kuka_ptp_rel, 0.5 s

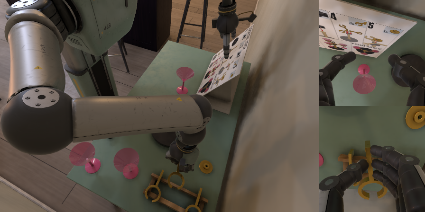R joints 99 41 -116 98 -70 4 131, 536 -253 122, 0 -1 -100, 97 25 -1, 3, tips 0 -14 144, 23 6 147, 0 6 146, -23 6 147. L joints 125 44 -115 123 -72 4 -90, 519 201 303, 30 -2 -95, 21 -97 9, 50, tips 0 35 145, 23 -99 132, 0 -33 146, -23 -102 129. Torso joints 766. Base. Camera 570 -487 761, -28 53 -80, 88 48 1

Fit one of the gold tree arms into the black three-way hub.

R: PTP_REL {A1 12.43, A2 -6.23, A3 -0.85, A4 14.02, A5 -0.86, A6 7.40, A7 2.94}
R: GRIP(0.0)
L: PTP_REL {A1 -0.12, A2 -0.04, A3 -0.05, A4 -0.04, A5 0.07, A6 -0.12, A7 -0.01}
L: GRIP(49.7)
SET_torso({t1 0.9})
